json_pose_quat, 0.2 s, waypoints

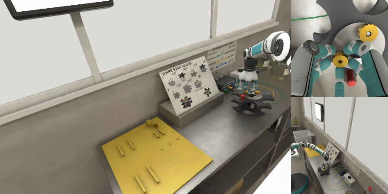R 522 -531 953, -1 0 -100, -49 87 1, 35, tips 0 -26 146, 24 -8 147, 15 21 147, -15 21 146, -25 -8 146. Base. Camera 105 424 1489, 78 -39 -48, -52 -84 -16
{"arm": {"position": [0.522, -0.531, 0.953], "rotation": [0.003, 0.252, -0.968, -0.003], "gripper": 0.035, "thumb": [0.000, -0.026, 0.146], "index": [0.024, -0.008, 0.147], "middle": [0.015, 0.021, 0.147], "ring": [-0.015, 0.021, 0.146], "little": [-0.025, -0.008, 0.146]}, "base": [0.000, 0.000, 0.000]}

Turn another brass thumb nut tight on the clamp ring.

{"arm": {"rotation": [0.000, 0.214, -0.977, 0.000], "gripper": 0.027, "thumb": [0.000, -0.021, 0.146], "index": [0.019, -0.006, 0.147], "middle": [0.012, 0.017, 0.147], "ring": [-0.012, 0.017, 0.146], "little": [-0.021, -0.007, 0.146]}}
